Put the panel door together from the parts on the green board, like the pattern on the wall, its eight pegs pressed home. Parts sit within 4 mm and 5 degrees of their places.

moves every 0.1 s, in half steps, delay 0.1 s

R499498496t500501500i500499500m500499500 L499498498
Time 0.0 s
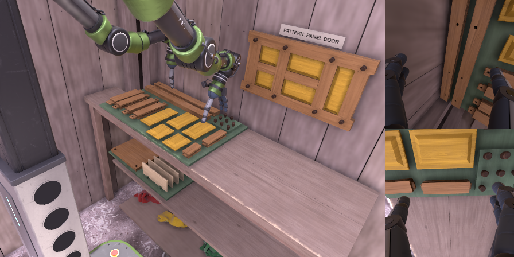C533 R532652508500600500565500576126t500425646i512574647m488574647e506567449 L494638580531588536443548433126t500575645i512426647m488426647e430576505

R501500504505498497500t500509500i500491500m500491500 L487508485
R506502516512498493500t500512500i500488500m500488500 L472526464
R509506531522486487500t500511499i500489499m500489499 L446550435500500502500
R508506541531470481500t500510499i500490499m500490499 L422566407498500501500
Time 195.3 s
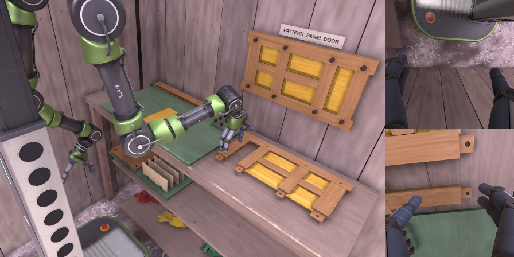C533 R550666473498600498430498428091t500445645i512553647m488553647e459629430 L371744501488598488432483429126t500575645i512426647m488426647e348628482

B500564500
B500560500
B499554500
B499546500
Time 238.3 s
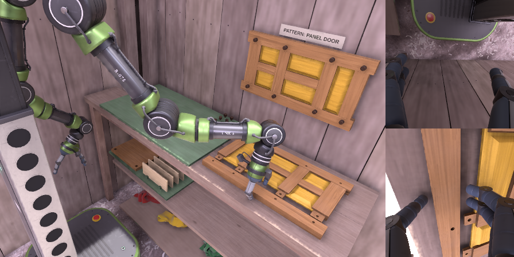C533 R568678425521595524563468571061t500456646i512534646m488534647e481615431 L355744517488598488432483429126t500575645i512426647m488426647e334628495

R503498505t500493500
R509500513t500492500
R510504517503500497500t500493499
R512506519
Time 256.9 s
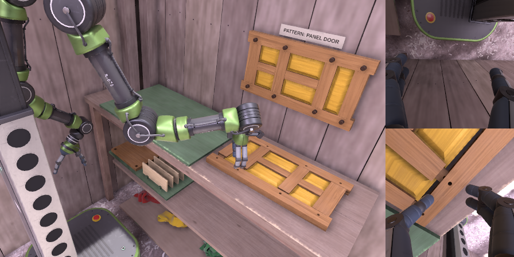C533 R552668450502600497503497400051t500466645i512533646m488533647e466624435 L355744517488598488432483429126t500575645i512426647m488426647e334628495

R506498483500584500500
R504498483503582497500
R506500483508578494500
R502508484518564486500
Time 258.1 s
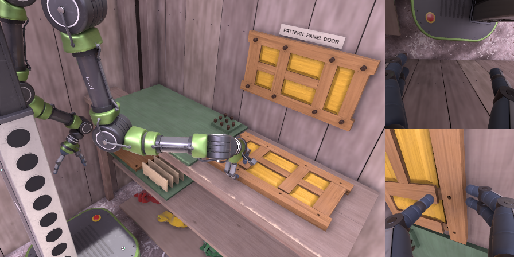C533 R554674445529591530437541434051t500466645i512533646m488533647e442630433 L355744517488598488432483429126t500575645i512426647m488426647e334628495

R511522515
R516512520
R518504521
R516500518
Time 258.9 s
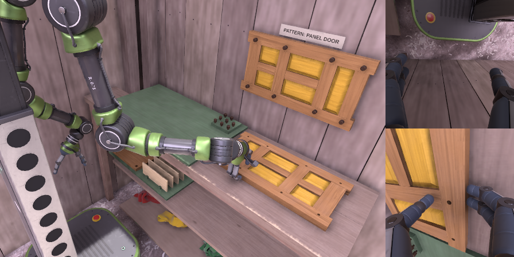C533 R558678449530590531437543435052t500466645i512534646m488534647e445629433 L355744517488598488432483429126t500575645i512426647m488426647e334628495

R497486497500498502500i500499501m500498500
R495478497495498505500
R493470494489500512500i500498500
R493466496481500518500i500499500
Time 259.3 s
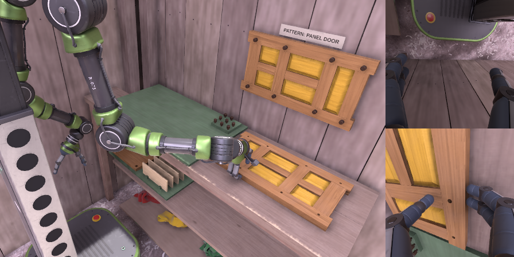C533 R558676449529591530437542434052t500466645i512534647m488534647e445629433 L355744517488598488432483429126t500575645i512426647m488426647e334628495

R495466497473500524500
R497468497471500528500m500501500
R499470498468500529500
R499470498469502527500
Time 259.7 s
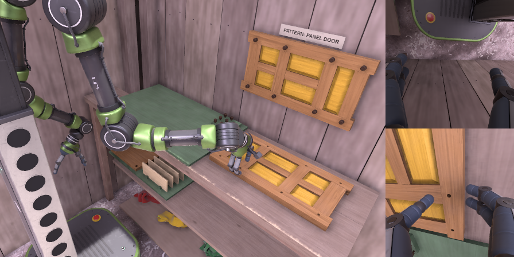C533 R557671449518597519434526430051t500466645i512533647m488533647e450629434 L355744517488598488432483429126t500575645i512426647m488426647e334628495

R498472500471500528500
R498474500476500523500
R498480500481500518500
hold
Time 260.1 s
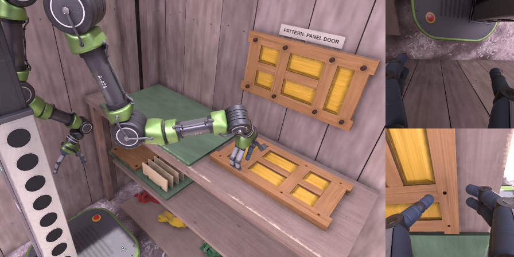C533 R557667448503600503431504428051t500466645i512533647m488534647e458626435 L356744517488598488432483429126t500575645i512426647m488426647e334628495

hold
hold
hold
R496498517500494500500t500504500i500495500m500496500
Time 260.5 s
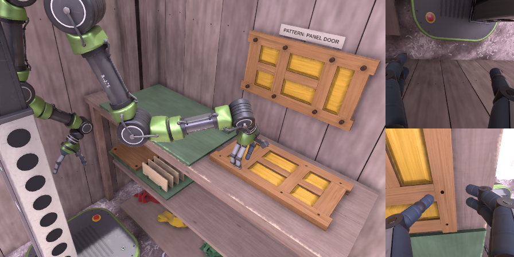C533 R556666448498600498431497428051t500466645i512533647m488534647e460626436 L355744517488598488432483429126t500575645i512426647m488426647e334628495

R494498540500486500500t500512500i500487500m500488500
R493498579500472500500t500512500i500487500m500488500
R489496611500460500500t500511500i500492500m500488500
R487496639500450500500t500505500i500494499m500494500
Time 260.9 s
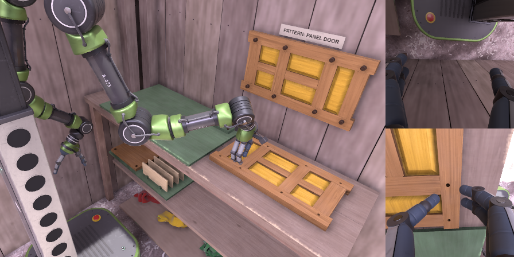C533 R556666455498600498438497422030t500477645i512522647m488523647e461625437 L355744517488598488432483429126t500575645i512426647m488426647e334628495

R485498653500444500500t500501500i500498500m500499500
R485498663502440499500t500507498i500492498m500494498
R486498665502440499500t500502500i500498500m500498500
R484498665502440500500t500506498i500495498m500494498
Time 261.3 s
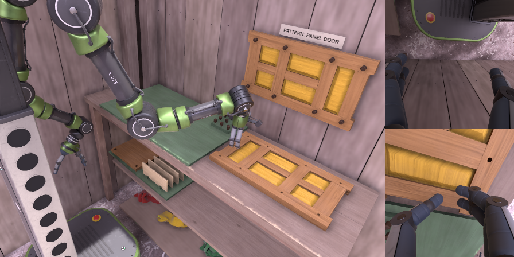C533 R554666479499600497465497407018t500483645i512516646m488517646e465623443 L355744517488598488432482429126t500575645i512426647m488426647e334628495

R484496665502440500500t500498501i500502501m500501501
R486496659502442500500
R486496649502446500500m500502501
R487496620502456500500i500501500
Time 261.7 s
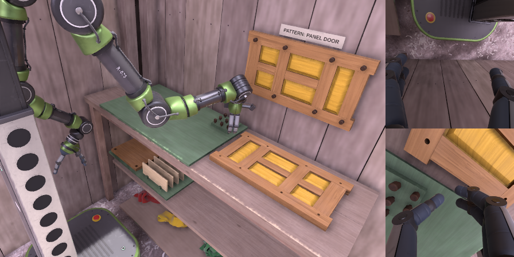C533 R553666506500600497497497400018t500482645i512517647m488517647e473618453 L355744517488598488432482429126t500575645i512426647m488426647e334628495

R489496588502468500500
R492496551
R496498524502490499500
R498498508
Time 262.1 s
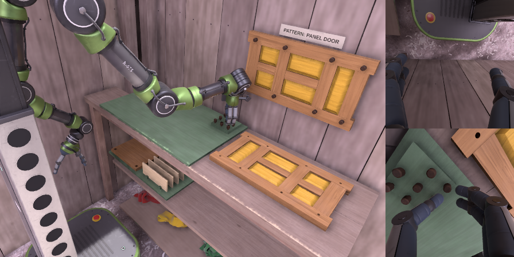C533 R551666520500600497514497401019t500481645i512517647m488517647e478613462 L355744517488598488432482429126t500575645i512426647m488426647e334628495

hold
R498498500500500500500
hold
R500502500
R502508500
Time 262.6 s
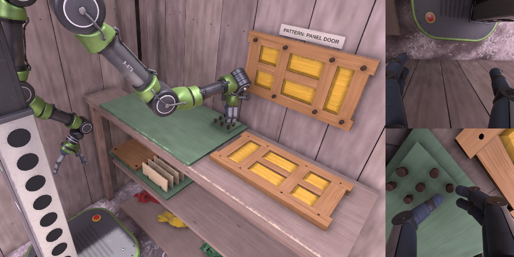C533 R551666520501600498515498401019t500481645i512517647m488517647e478613462 L355744517488598488432483429126t500575645i512426647m488426647e334628495

R501514502
R501518502
R501520502
R500526502
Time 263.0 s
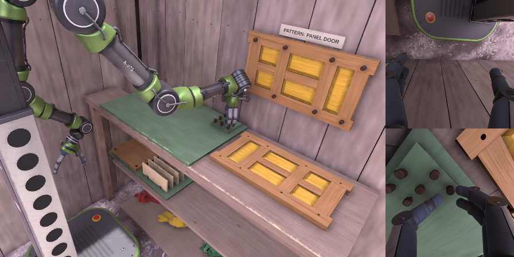C533 R552668521500600498515497401019t500481645i512517647m488517647e479612463 L355744517488598488432483429126t500575645i512426647m488426647e334628495

R498528500
R498526500
R498518500500502500500
hold
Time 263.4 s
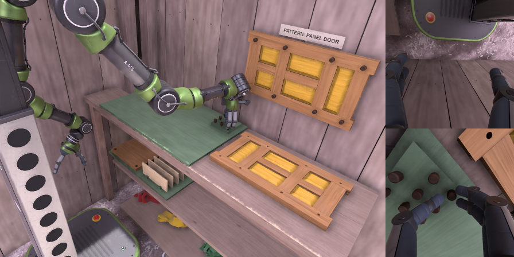C533 R552672521500600498515498401019t500481645i512517647m488517647e479612463 L355744517488598488432483429126t500575645i512426647m488426647e334628495

hold
hold
Rt500504500i500496500m500496500
Rt500505500i500495500m500495500
Rt500505500i500495500m500495500
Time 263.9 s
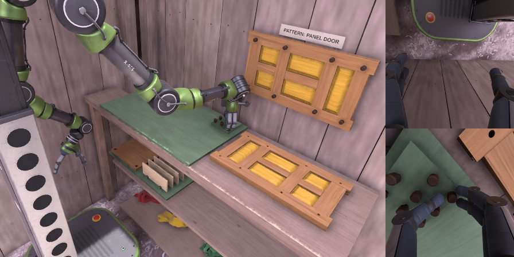C533 R552674521500600497514497401018t500482645i512517647m488517647e479612463 L355744517488598488432483429126t500575645i512426647m488426647e334628495

Rt500505500i500495500m500495500
Rt500505500i500495500m500495500
Rt500501500i500499500m500499500
Rt500506497i500495498m500495498
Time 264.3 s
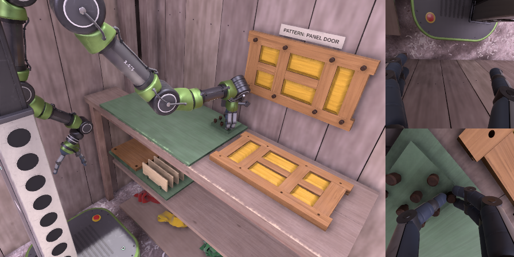C533 R552674521500600497514497401008t500487646i512512647m488512647e479612463 L355744517488598488432483429126t500575645i512426647m488426647e334628495

Rt500513493i500490495m500490495
Rt500517492i500487494m500486494
Rt500515493m500487494
Ri500487494
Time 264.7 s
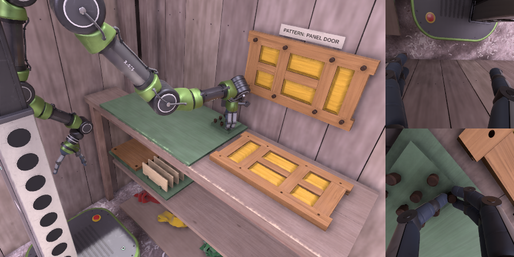C533 R552674521500600497514497401005t500489644i512511646m488511646e479612463 L355744517488598488432483429126t500575645i512426647m488426647e334628495

hold
hold
R498494500
R498488500
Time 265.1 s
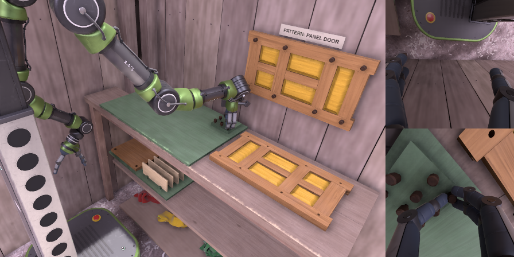C533 R552674521500600497514497401004t500490644i512511646m488510646e479612463 L355744517488598488432483429126t500575645i512426647m488426647e334628495

R498478500
R499470498
R497466495500498500500
R494464492500496500500
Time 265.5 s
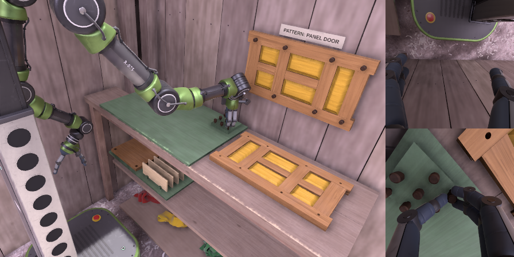C533 R552670521500600497515497401004t500490644i512511646m488510646e479612463 L355744517488598488432483429126t500575645i512426647m488426647e334628495

R487466486500488500500
R482466479500476500500
R480474471500456500500
R478482464500440498500
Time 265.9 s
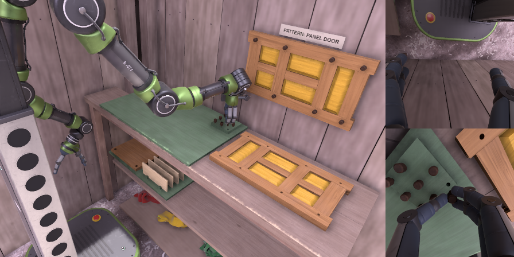C533 R550665519501600498522498403004t500490644i512511646m488510646e478613462 L355744517488598488432483429126t500575645i512426647m488426647e334628495

R479490460503428486500
R476494461510424476500
R476496461512424466500
R475498461511424462500
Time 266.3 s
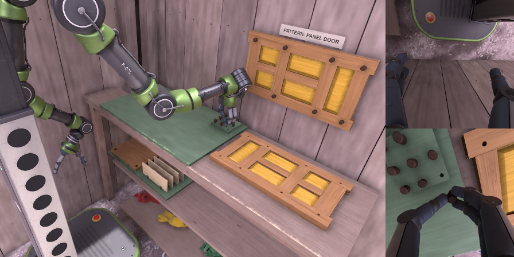C533 R548664513509600502557496418004t500490644i512511646m488510646e477615459 L356744517488598488432482429126t500575645i512426647m488426647e334628495

R476500461508424457500
R476500463505424456500
R479500466501426453500
R483500469497426454500
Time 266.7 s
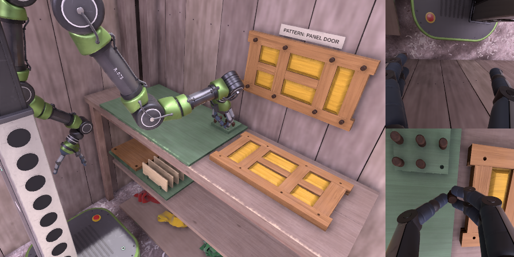C533 R545664507529595515583483448004t500490644i512511646m488510646e467621454 L355744517488598488432483429126t500575645i512426647m488426647e334628495

R491500471493428453500
R496500472487430454500
R502500476480432456500
R503500478475434459500
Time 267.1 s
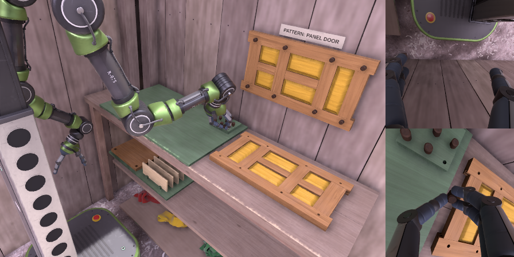C533 R544664503543587525590461479004t500490644i512511646m488510646e459625449 L355744517488598488432483429126t500575645i512426647m488426647e334628495

R507498479470438464500
R507500479466442471500
R510498478463446476500
R510498478462448480500
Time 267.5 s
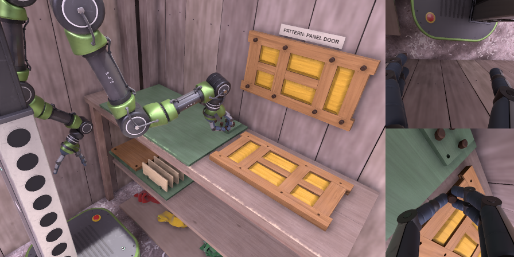C533 R545664500551581529579442522004t500490644i512511646m488510646e455626448 L355744517488598488432483429126t500575645i512426647m488426647e334628495

R510498478460448480500i500486494
R509498480459446482500
R509498480459446484500
R510498478458444488500
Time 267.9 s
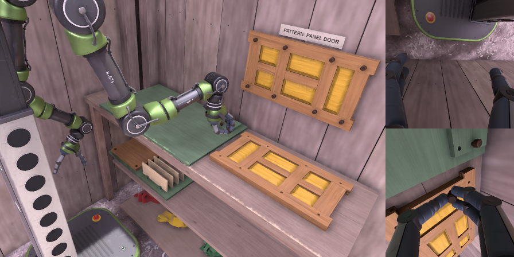C533 R547664497552581527563442552004t500490644i512511646m488510646e455626450 L355744517488598488432483429126t500575645i512426647m488426647e334628495

R510498478456440495500
R506498475452436501500
R499496469453432509500
R493496461453430515500
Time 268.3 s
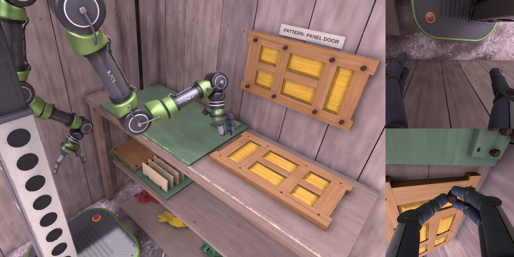C533 R549664493547585523539456581004t500490644i512511646m488510646e456625451 L355744517488598488432483429126t500575645i512426647m488426647e334628495

R485496451454428520500
R477498443457428525500
R472498438460426527500
R471498435466426531500
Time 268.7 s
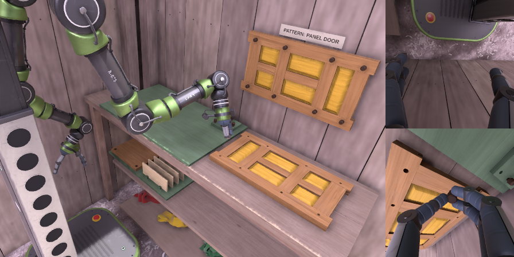C533 R546664485528595515501484599004t500490644i512511646m488510646e458625452 L355744517488598488432483429126t500575645i512426647m488426647e334628495

R471500433469426534500
R472504436475428535500
R476512445481440528500
R479522458489454518500
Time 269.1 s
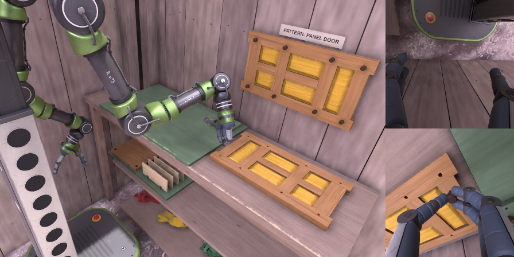C533 R541664474505600506463496593004t500490644i512511646m488510646e457626449 L355744517488598488432483429126t500575645i512426647m488426647e334628495

R486526474494472509500
R491526485
Rt500513494i500486493
R497510497500498500500
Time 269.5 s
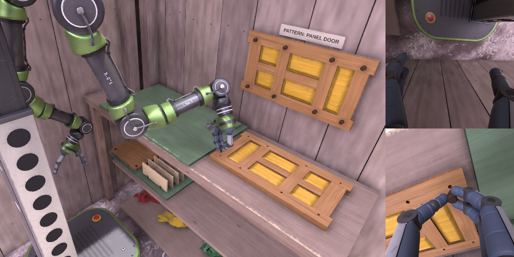C533 R539668470499600503449497586004t500490644i512511646m488510646e454627447 L355744517488598488432483429126t500575645i512426647m488426647e334628495

hold
hold
hold
R498498500
R498500500
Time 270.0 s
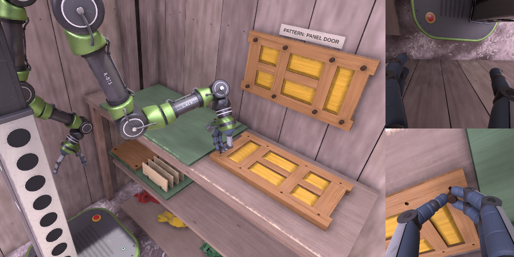C533 R539669470499600503449497586004t500490644i512511646m488510646e454627447 L355744517488598488432483429126t500575645i512426647m488426647e334628495

R498504500502500500500
R499506498
R497508497501500502500
R497510497
R498512500
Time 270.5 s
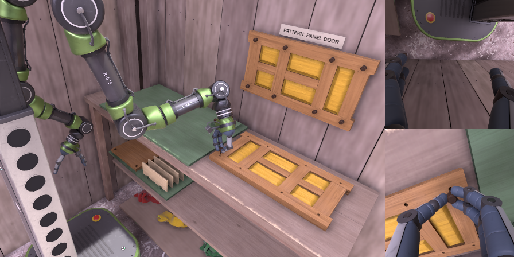C533 R539670470499600503449496586004t500490644i512511646m488510646e454627447 L355744517488598488432483429126t500575645i512426647m488426647e334628495

R498512500
R498510500
R498508500
hold
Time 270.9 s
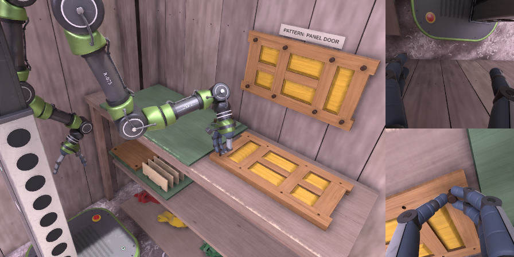C533 R539672470498600503449496586004t500490644i512511646m488510646e454627447 L355744517488598488432483429126t500575645i512426647m488426647e334628495

hold
hold
R498502500t500515493i500484493m500486494
R498506500t500517492i500482492m500485493
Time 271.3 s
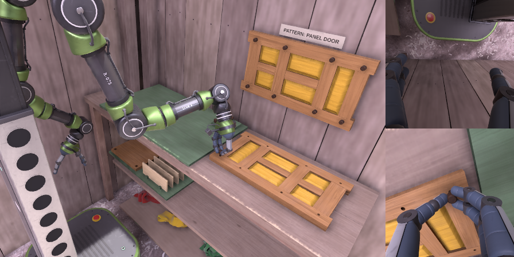C533 R539673470498600503449496586004t500490644i512510646m488510646e454627447 L355744517488598488432483429126t500575645i512426647m488426647e334628495

R498508500t500518491i500482491
R499510498m500485493
hold
Rt500513494i500486494m500488495
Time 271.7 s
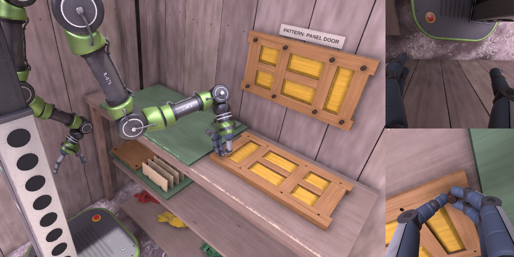C533 R539674470498600503449496586003t500490644i512510646m488509646e454627447 L355744517488598488432483429126t500575645i512426647m488426647e334628495

Rt500505498i500495498m500496498
R498498500t500499500i500501500m500501500
Rt500498500i500502500m500502500
R498494500t500500499i500500499m500501500
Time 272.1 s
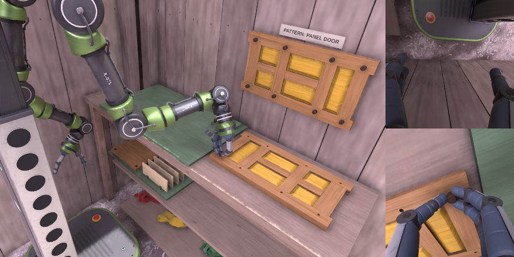C533 R539674470498600503449496586006t500488645i512512646m488511646e454627447 L355744517488598488432483429126t500575645i512426647m488426647e334628495

R496488499t500499500i500501500m500501500
R496480501t500494500i500506500m500508500
R492472508499500498500t500482501i500517500m500519500
R488468516497500497500t500477501i500522500m500524500
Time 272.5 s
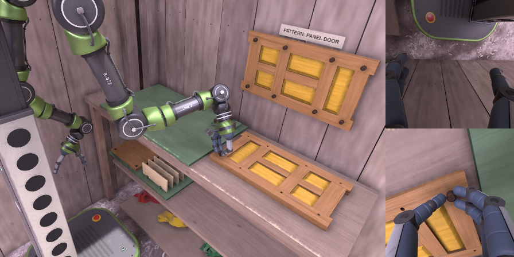C533 R539673470498600503449496586015t500484645i512516646m488516646e454627447 L355744517488598488432482429126t500575645i512426647m488426647e334628495

R486470523495500497500t500484500i500516500m500516500
R483474527493500496500i500508500
R480484532t500498500
R477492534497500497500
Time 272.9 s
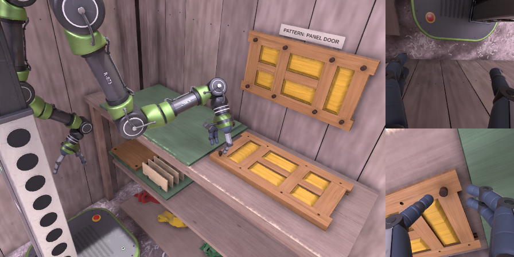C533 R537668474500600500449499586053t500465645i512534646m488534646e453627448 L355744517488598488432483429126t500575645i512426647m488426647e334628495

R480496532
R481498526499500498500t500498500i500503500m500502500
R487498518
Rt500498500
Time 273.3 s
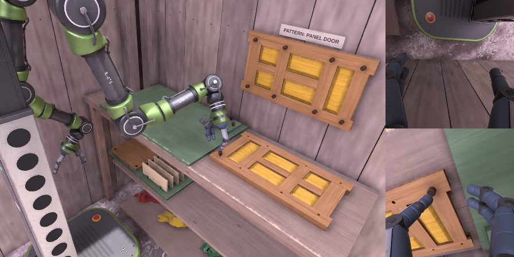C533 R534668479501600499449501586055t500464645i512536646m488535646e452627449 L355744517488598488432483429126t500575645i512426647m488426647e334628495

hold
R498500500
R498506500
R498514500
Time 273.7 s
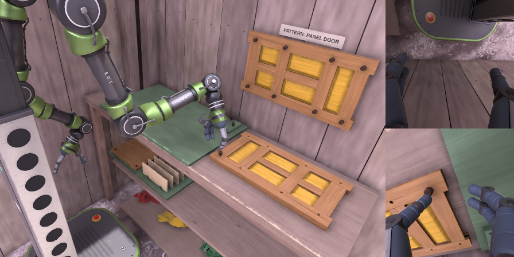C533 R534668479501600499449502586058t500462645i512537646m488536646e452627450 L355744517488598488432483429126t500575645i512426647m488426647e334628495

R498522500
R498526500
R498530500
R498532500
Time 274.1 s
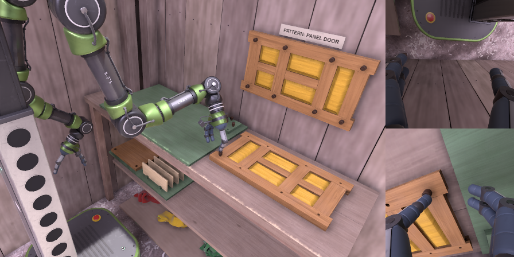C533 R534671480501600499449502586058t500462645i512537646m488536646e452627449 L355744517488598488432483429126t500575645i512426647m488426647e334628495

R496532499
R496532499
R496528499t500500501
hold
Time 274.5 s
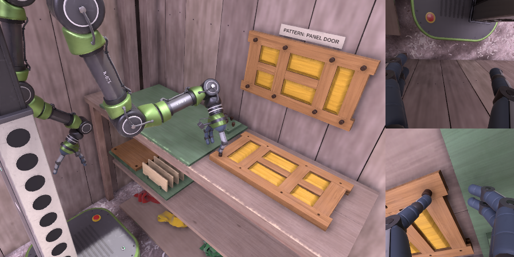C533 R534673480503600497449504586058t500462644i512537646m488536646e451627450 L355744517488598488432483429126t500575645i512426647m488426647e334628496

Rt500500502
hold
hold
R499520498t500500502
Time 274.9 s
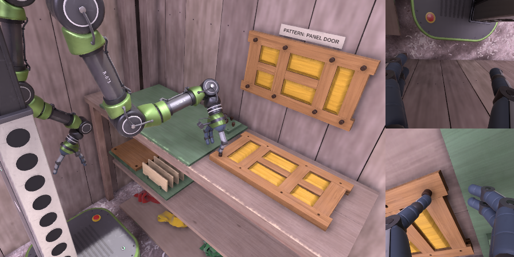C533 R533673480504600496449506586058t500462645i512537646m488536646e451627450 L355744517488598488432483429126t500575645i512426647m488426647e334628496

R499512498
R499496498t500501502
R500478500507498506500t500504501i500496500m500496500
R501462515505490505500t500512500i500488500m500488500
R504450536505480503500t500512499
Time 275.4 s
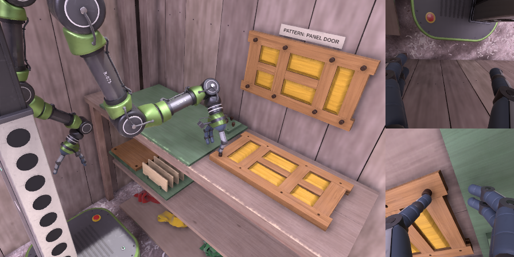C533 R533673480502600497449504586057t500462646i512536646m488536646e451627450 L355744517488598488432483429126t500575645i512426647m488426647e334628495

R503454571503464503500t500513499i500488500m500488500
R506468602503450503500t500506499i500496500m500496500
R510484628503438503500t500507498i500496499m500496499
R512494645503432503500t500503500i500497500m500497500
